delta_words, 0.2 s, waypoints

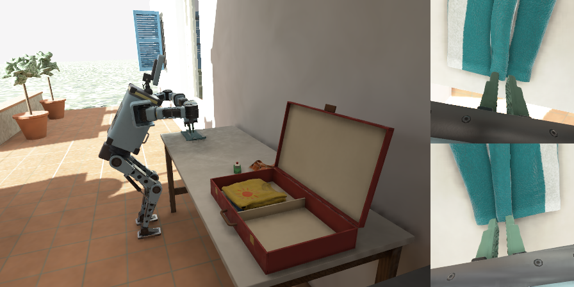R -213 606 2191, 6 100 2, 95 -6 30, 13. L -278 607 2405, 6 100 1, -95 6 -29, 13. Base. Camera 1480, -1 31 95, 100 3 0

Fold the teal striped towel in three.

R right 15 up 4 away 12 tipnear 1 tipleft 3 close 4 L right 18 up 4 near 1 tipnear 1 tipleft 3 close 6 B500500500
